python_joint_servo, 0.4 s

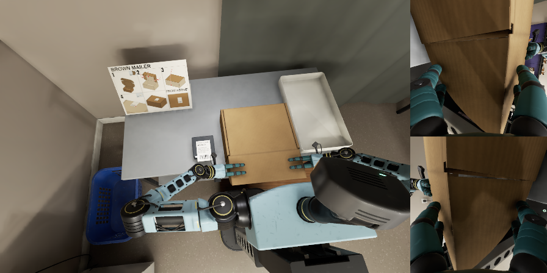R joints 70 98 -118 133 -43 32 -114, 255 -174 93, 8 83 -55, 12 -56 -82, 112, tips 19 -67 131, 19 67 131, -19 66 131, -19 -69 130. L joints 70 92 -119 136 -49 25 -106, 255 136 94, 8 -83 -55, -12 -56 82, 112, tips 19 67 131, 19 -66 131, -19 -65 131, -19 69 130. Torso joints 723. Base. Camera 73 272 1060, 37 -1 -93, -10 -99 -3
right.servo_j([1.219, 1.712, -2.056, 2.317, -0.755, 0.565, -1.991])
right.gripper.move(0.112)
right.move_thumb(0.019, -0.067, 0.131)
right.move_index(0.019, 0.067, 0.131)
right.move_middle(-0.019, 0.066, 0.131)
right.move_ring(-0.019, -0.069, 0.130)
left.servo_j([1.219, 1.605, -2.077, 2.371, -0.864, 0.428, -1.844])
left.gripper.move(0.112)
left.move_thumb(0.019, 0.067, 0.131)
left.move_index(0.019, -0.066, 0.131)
left.move_middle(-0.019, -0.065, 0.131)
left.move_ring(-0.019, 0.069, 0.130)
torso.move(0.723)
base.move(0.000, 0.000, 0.000)

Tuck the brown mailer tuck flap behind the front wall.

right.servo_j([1.210, 1.685, -2.053, 2.329, -0.778, 0.527, -1.956])
right.move_thumb(0.019, -0.066, 0.131)
right.move_ring(-0.019, -0.064, 0.132)
left.servo_j([1.213, 1.573, -2.075, 2.377, -0.903, 0.392, -1.794])
left.move_thumb(0.019, 0.066, 0.131)
left.move_middle(-0.019, -0.065, 0.132)
left.move_ring(-0.019, 0.064, 0.132)
